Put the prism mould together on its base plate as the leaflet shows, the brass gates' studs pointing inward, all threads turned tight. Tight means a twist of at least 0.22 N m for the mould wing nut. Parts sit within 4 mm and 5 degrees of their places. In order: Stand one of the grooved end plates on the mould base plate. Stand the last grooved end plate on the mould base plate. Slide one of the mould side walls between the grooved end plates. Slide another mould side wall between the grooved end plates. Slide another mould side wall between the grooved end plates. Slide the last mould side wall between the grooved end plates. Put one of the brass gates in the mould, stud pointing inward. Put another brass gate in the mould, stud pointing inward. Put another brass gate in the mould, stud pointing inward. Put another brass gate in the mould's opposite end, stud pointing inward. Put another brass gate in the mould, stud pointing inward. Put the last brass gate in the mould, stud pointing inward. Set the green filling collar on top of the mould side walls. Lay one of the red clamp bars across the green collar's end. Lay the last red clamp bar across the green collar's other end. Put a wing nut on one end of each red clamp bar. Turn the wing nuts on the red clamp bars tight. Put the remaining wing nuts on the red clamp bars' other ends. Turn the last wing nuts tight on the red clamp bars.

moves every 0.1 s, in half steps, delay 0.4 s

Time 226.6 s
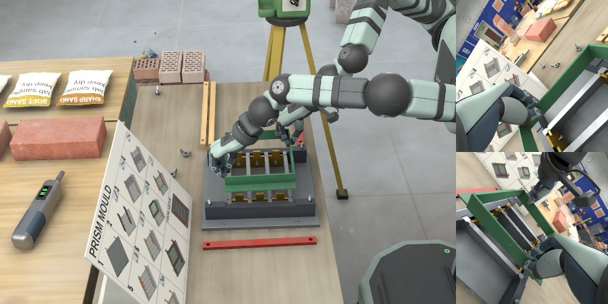C539 R527739552501600502400501503000t513535603i518544606m503545605r490545602e588653596 L487739527501600500600499497000t513466604i517457605m503456604r491457602e573672499

Rt505535477m501485491r501494498
R504504500 L504502500500500500500
R503524503503500501500 L503524503503500501500
R500542506m500486492 L500544506
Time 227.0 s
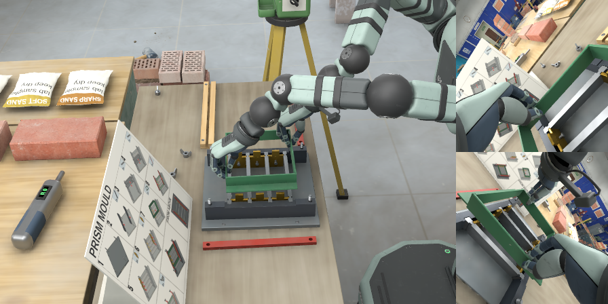C539 R527739551500600502400500502000t513535603i518544606m503545605r490545602e588653596 L488739527501600500600499497000t513466604i517457605m502456604r490456602e573672499

R499546507503500501500e473540498 L498546505501498502500
R499536507e474538504 L498532505
L502514504501500502500
R506500504 L505498502
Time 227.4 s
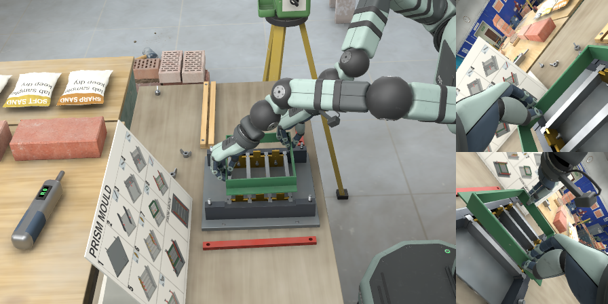C539 R528742551500600503400500503000t513534604i518543606m505544605r490545602e588655595 L488743527502600501600498496000t513466604i517456605m502456604r490456602e573673499

hold
hold
R503502503 L503498501501498502500
R504506505501500502500e489514505 L503504501
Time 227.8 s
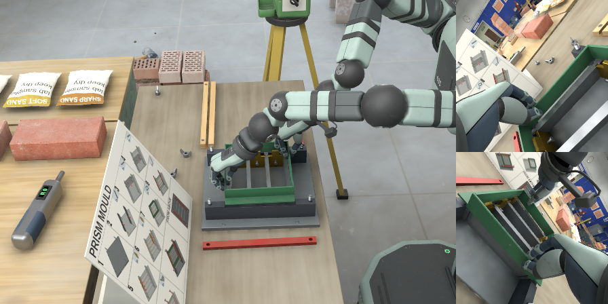C539 R526749552500600504400500502000t513534604i518543606m503544605r490545602e584661595 L487749528501600502600499496000t513466604i517456605m502456604r490456602e572678499

R504508505e485520506 L504506500
R504508505e487518505 L504506500
R505504502 L504504500498498501500
hold
